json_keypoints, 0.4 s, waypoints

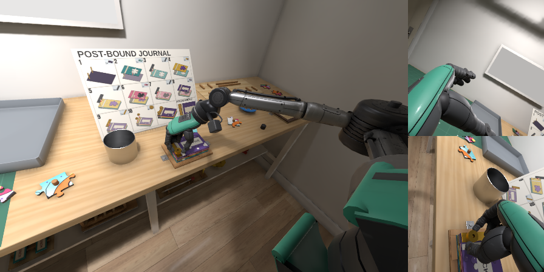R 498 -248 55, -2 0 -100, 57 82 -1, 12, tips 16 29 124, 15 66 125, 6 45 69, -10 42 62, -21 40 56. L 364 393 286, 69 -71 -14, -69 -60 -41, 96, tips 15 12 123, 21 -106 124, 4 -106 125, -13 -107 122, -28 -104 102. Base. Head -37 29. Camera 181 -54 440, 56 -52 -64, -58 -80 15
{"right": {"points": [500.3, -248.0, 175.2, 489.2, -260.9, 55.4, 507.3, -234.8, 55.1], "thumb": [15.8, 28.8, 124.2], "index": [14.9, 65.9, 125.1], "middle": [6.5, 45.1, 69.0], "ring": [-10.0, 41.5, 61.9], "little": [-21.3, 40.2, 55.5]}, "left": {"points": [280.2, 477.8, 303.0, 323.5, 358.5, 262.3, 403.5, 427.7, 309.8], "thumb": [15.0, 12.0, 123.1], "index": [21.1, -105.6, 124.2], "middle": [4.0, -106.2, 125.3], "ring": [-12.6, -106.9, 121.5], "little": [-28.1, -104.4, 102.2]}, "base": [0.0, 0.0, 0.000], "head": [-0.640, 0.508]}

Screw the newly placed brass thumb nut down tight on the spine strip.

{"right": {"points": [500.4, -248.0, 175.4, 491.2, -258.1, 55.5, 505.4, -237.7, 55.3], "thumb": [-1.9, 34.4, 124.3], "index": [30.5, 60.1, 125.3], "middle": [6.4, 45.0, 68.2], "ring": [-10.1, 41.5, 61.6], "little": [-21.3, 40.3, 55.1]}, "left": {"points": [280.8, 477.4, 303.0, 324.1, 358.0, 262.4, 404.1, 427.2, 310.1]}, "base": [0.2, 0.4, 0.000]}
